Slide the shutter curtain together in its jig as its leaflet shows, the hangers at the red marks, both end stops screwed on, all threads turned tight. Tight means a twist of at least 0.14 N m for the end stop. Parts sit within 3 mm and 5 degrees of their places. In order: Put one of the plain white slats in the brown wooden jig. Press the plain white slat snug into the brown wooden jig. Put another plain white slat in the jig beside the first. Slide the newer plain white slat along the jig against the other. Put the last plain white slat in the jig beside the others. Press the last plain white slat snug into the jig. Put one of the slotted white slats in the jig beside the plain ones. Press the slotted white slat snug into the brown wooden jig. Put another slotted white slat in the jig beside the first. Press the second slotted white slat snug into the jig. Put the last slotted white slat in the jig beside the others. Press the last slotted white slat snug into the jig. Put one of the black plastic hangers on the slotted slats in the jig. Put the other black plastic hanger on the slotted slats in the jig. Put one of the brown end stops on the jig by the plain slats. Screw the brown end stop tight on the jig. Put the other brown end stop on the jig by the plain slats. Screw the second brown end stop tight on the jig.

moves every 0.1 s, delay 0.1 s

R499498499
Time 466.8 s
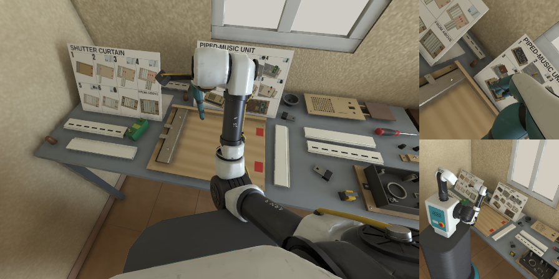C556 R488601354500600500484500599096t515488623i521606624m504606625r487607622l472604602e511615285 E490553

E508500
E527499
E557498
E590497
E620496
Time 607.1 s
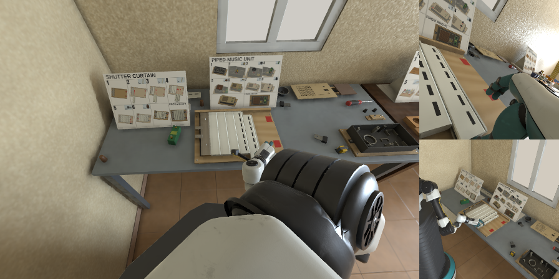C554 R559680360522588542562455564072t514503625i523590626m507590626r490540566l478539560e577616264 E458554

R497498514
R498499507
hold
Rt502502500
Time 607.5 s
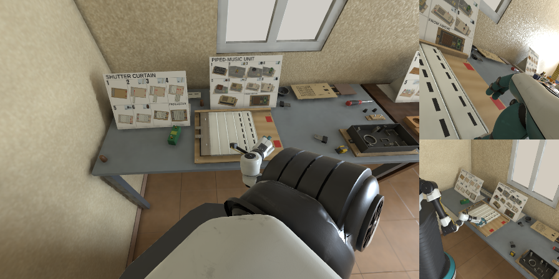C554 R559679366522588542562455564074t513502624i523590626m507590626r490540566l478539560e575617269 E458554

Rt503502500
R498498500
R498495495t503503501
R499490491t504503501
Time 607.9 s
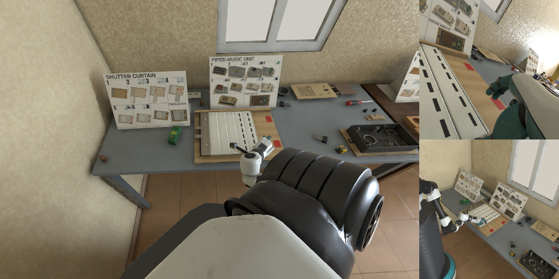C554 R559679366522588542562455564073t513502624i523590626m507590626r490540566l478539560e575617269 E458554

R500482490
R500475493t500500499
R499475496
R499481498t498499500
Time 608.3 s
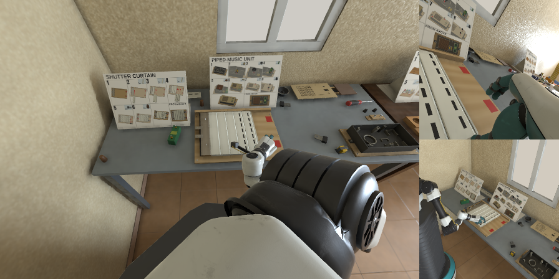C554 R559672363521588542562455564071t516505624i523590626m507590626r490540566l478539560e579613268 E458554

R498489499
hold
hold
hold
Rt500499500i500501500m499499499
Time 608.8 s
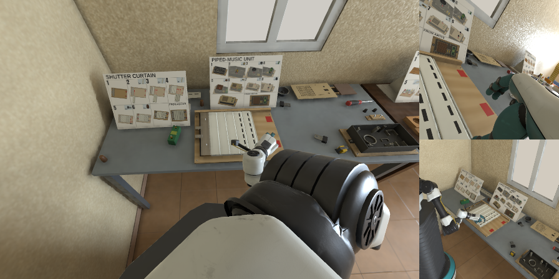C554 R559668362522588542562455564072t515504625i523590626m507590626r490540566l478539560e582611269 E458554

Rt500496500i498505500m499487497
Rt500491500i495510500m498465481
Rt500487499i493512499m499459463
Rt500489498i494509497m501471459
Ri497504498
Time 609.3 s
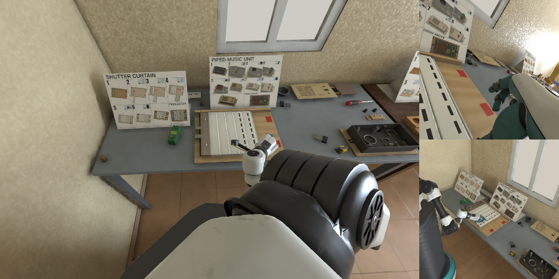C554 R559668362522588542562454564069t515494625i518602625m505554604r490540566l478539560e582611269 E458554

Ri499503499
Rm500499494
Rm500500495
hold
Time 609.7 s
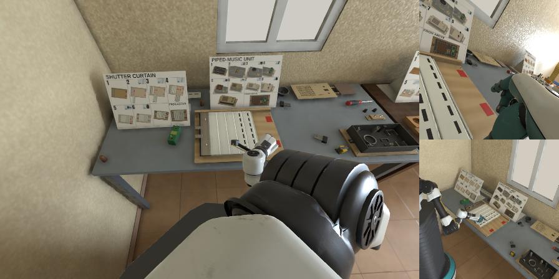C554 R559668362522588542562454564071t515488623i515604624m506543577r490540566l478539560e582611269 E458554

hold
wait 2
R500492508t500510502i499489502
R502484517500501500500
R504472530500502500500t500508501i500493501
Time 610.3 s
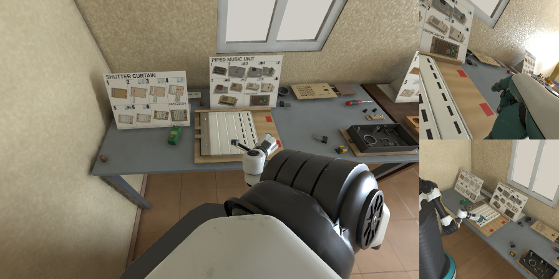C554 R559667363522588542562454564067t515490623i515602625m506543574r490540566l478539560e583610270 E458554

R506464541500503500500t500505500i500497500
R507458548499505500500i500497500
R508457549498507500500t500504500
R508457550498509500500t500506500i500496500l500500499
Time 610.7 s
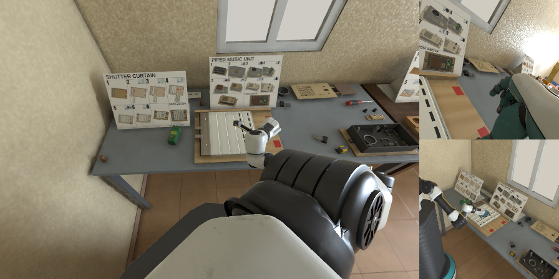C554 R562655378523589541565455561053t515500625i515593626m506543574r490540566l478539560e588599288 E458554

R509458551497510501500t500502500i500499500l501500500
R510459550497511503500t501508500i501493500m500500499r500500499l501501499
R511458549497511504500t500498500i500501500m500500501r500500501l500501500
R511460547498510505500m500500501r500500501
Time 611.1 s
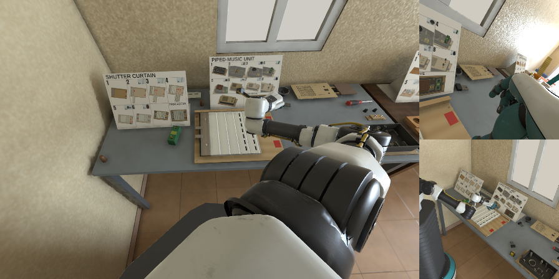C554 R567636401525591533575460552044t515507625i515587626m506543574r490540566l479539559e583588310 E458554

R510463544499508507500l500500501
R511465541500506509500
R511467537501504510500
R509471530502502509500r500500499
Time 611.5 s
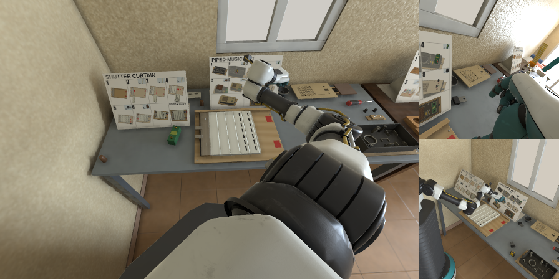C554 R572621419518594528585471544050t515502625i515591626m506543575r490540567l479539560e572589320 E458554

R506480520503500508500
R506481518505498509500
R509475523507496514500
R510472524507496516500
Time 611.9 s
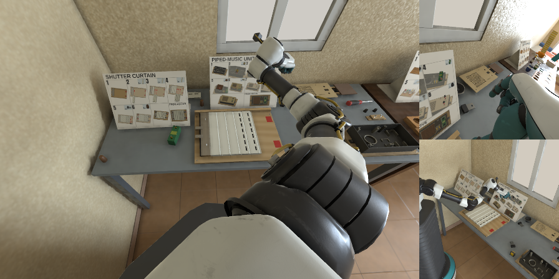C554 R574614428507595531588479544050t515502625i515591626m506543575r490540566l479539560e571586324 E458554

R509475520507496515500
R504484511505497509500
R502491504503498504500
hold
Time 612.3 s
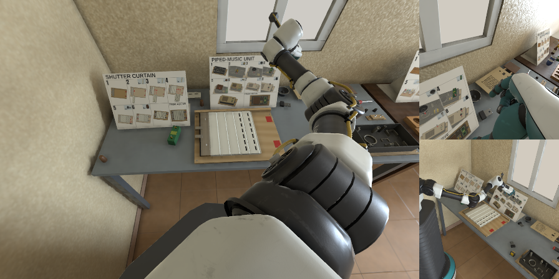C554 R577605437487591539588492547050t515502625i515591626m506543575r490540566l479539560e573577326 E458554

R499499498
hold
hold
B500499502
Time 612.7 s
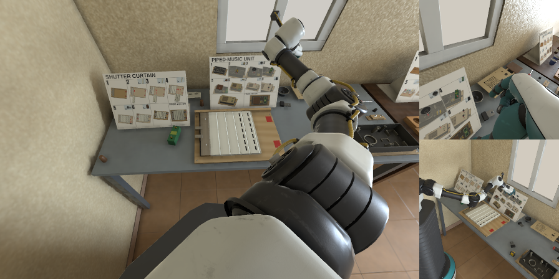C554 R577604438486591540588493548050t515502625i515591626m506543575r490540566l479539560e574577326 E458554

B498496506
B496493513
B494489521
B493485528
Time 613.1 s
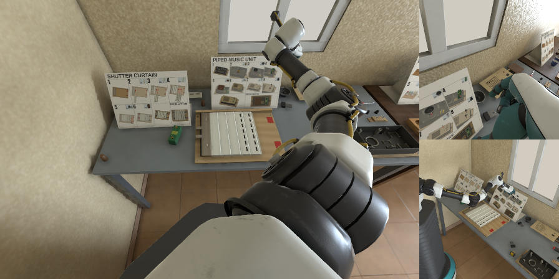C554 R577604438486591540588493548050t515502625i515591626m506543575r490540566l479539560e574577326 E458554

B491481534
B490478540
B488474546
B488472551
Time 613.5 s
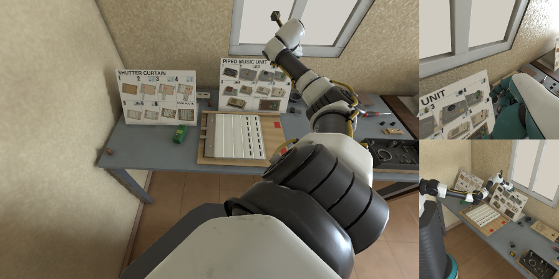C554 R577604438486591540588493548050t515502625i515591626m506543575r490540566l479539560e574577328 E458554

B486469556
B486467559
B484464563
B484463566
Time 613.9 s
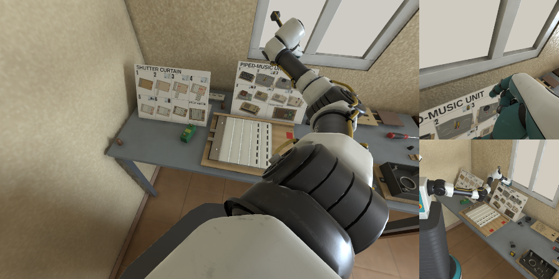C554 R577604438486591540588493548050t515502625i515591626m506543575r490540566l479539560e574577326 E458554

B484462568
R499498498 B484462569
B484461569
B483461570
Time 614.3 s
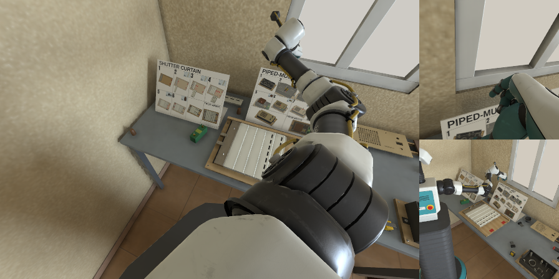C554 R577604438486591540588493548050t515502625i515591626m506543575r490540566l479539560e573577329 E458554

B484462568
B484463567
B485464563
B485466560
